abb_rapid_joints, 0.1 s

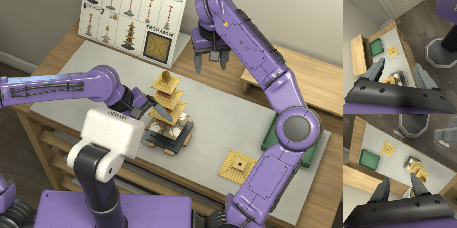R joints 138 35 68 78 77 133 157, 505 -202 463, 0 0 -100, -24 97 0, 56. L joints 139 30 68 115 -16 -55 109, 363 -64 367, -7 -59 -80, -54 70 -47, 80. Torso joints 771. Camera -339 -170 1448, 57 5 -82, 6 -100 -2
T_ROB_R: MoveAbsJ [138.2,34.9,67.5,78.2,76.9,133.4,157.4], vmax, fine, tool0;
T_ROB_R: g_MoveTo 56.0;
T_ROB_L: MoveAbsJ [138.5,30.4,67.6,114.7,-16.1,-54.9,108.9], vmax, fine, tool0;
T_ROB_L: g_MoveTo 80.0;
Set_torso [770.6];

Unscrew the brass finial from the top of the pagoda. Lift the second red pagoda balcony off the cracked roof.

T_ROB_R: MoveAbsJ [132.7,26.2,70.1,70.8,78.3,129.6,156.4], vmax, fine, tool0;
T_ROB_L: MoveAbsJ [135.2,29.4,61.4,123.5,-26.9,-22.3,109.6], vmax, fine, tool0;
